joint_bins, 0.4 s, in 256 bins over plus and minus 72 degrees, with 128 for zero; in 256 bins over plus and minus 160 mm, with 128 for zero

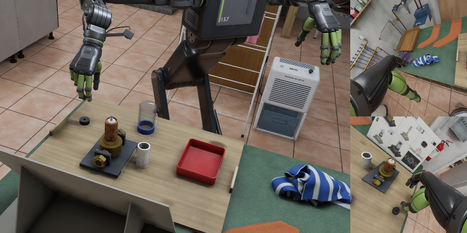R joints 105 125 -101 117 63 -63 36, 264 -601 167, 3 2 -100, 78 -63 1, 50, tips 15 14 124, 24 79 125, 7 79 125, -10 40 66, -22 39 59. L joints 100 13 -70 92 64 -103 71, 504 -12 364, 0 0 -100, -100 0 0, 96, tips 15 12 123, 21 -106 124, 4 -106 125, -13 -107 122, -28 -104 102. Torso joints 427. Base. Camera 1204 -846 777, -71 41 -57, 42 90 12

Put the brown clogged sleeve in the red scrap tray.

130 100 131 118 127 117 145 134 128 128 128 128 128 128 128 128 128 128 128 128 128 128 128 128 128 128 128 128 128 128 255 128 128 128 128 128 128 128 128 128 128 128 128 128 128 128 128 128 128 128
